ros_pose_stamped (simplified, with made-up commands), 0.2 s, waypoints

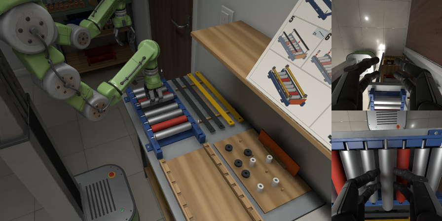R 439 -17 79, 0 0 -100, 1 100 0, 24, tips 18 -20 146, 18 20 146, -18 20 146, -18 -20 146. L 442 421 170, 0 0 -100, 100 0 0, 33, tips 18 25 147, 18 -25 147, -18 -25 147, -18 25 147. Base. Camera 190 -835 799, 25 69 -68, 92 -39 -5
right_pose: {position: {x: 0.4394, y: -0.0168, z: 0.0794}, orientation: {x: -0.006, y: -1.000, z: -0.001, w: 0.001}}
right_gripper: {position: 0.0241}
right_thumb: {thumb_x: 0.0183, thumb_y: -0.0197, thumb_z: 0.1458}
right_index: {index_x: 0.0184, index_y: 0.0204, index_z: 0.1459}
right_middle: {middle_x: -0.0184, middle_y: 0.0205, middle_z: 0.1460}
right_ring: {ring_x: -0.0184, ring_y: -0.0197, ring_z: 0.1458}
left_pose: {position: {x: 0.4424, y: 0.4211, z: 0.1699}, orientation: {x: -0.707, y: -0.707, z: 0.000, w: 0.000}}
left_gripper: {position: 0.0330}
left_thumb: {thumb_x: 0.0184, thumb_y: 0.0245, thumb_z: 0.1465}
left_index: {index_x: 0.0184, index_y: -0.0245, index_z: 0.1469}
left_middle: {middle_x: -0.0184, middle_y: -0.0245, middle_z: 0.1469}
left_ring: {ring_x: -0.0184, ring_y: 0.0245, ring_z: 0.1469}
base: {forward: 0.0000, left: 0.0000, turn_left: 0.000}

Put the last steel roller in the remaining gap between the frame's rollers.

right_pose: {position: {x: 0.4394, y: -0.0177, z: 0.0753}, orientation: {x: -0.006, y: -1.000, z: 0.005, w: -0.001}}
right_gripper: {position: 0.0091}
right_thumb: {thumb_x: 0.0183, thumb_y: 0.0036, thumb_z: 0.1351}
right_index: {index_x: 0.0184, index_y: -0.0132, index_z: 0.1293}
right_middle: {middle_x: -0.0184, middle_y: -0.0131, middle_z: 0.1294}
right_ring: {ring_x: -0.0184, ring_y: 0.0140, ring_z: 0.1284}
left_pose: {position: {x: 0.4424, y: 0.4208, z: 0.1700}, orientation: {x: -0.707, y: -0.708, z: 0.001, w: 0.003}}
left_gripper: {position: 0.0331}
left_index: {index_x: 0.0184, index_y: -0.0242, index_z: 0.1470}
left_middle: {middle_x: -0.0184, middle_y: -0.0242, middle_z: 0.1470}
left_ring: {ring_x: -0.0184, ring_y: 0.0242, ring_z: 0.1470}
base: {forward: 0.0000, left: 0.0003, turn_left: 0.000}
